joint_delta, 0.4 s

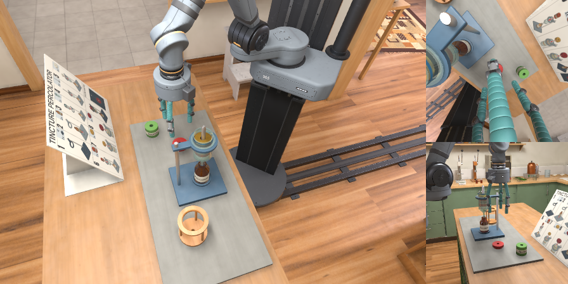R joints 45 -26 20 119 -13 48 -80, 465 -212 1038, 0 0 -100, 74 -67 0, 79. Torso joints 851. Camera 978 137 1723, -57 -24 -78, -45 89 6

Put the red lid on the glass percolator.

R537494622609569227547500
